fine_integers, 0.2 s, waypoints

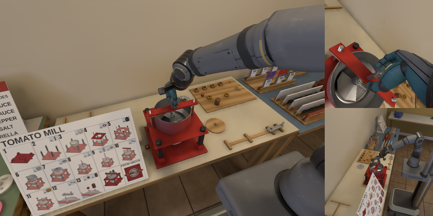R 468 219 1017, -7 -1 -100, 100 1 -7, 42, tips 13 11 105, 18 66 105, 4 66 105. Base. Camera 40 370 1409, 71 -18 -68, -30 -95 -6
46828,21853,101725,-21709,-22009,878,4211,1282,1134,10462,1766,6621,10502,354,6589,10468,0,0,0

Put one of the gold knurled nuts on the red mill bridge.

47280,20989,104451,-21861,-21860,887,4169,1287,1157,10464,1722,6607,10499,354,6675,10566,0,-3,0
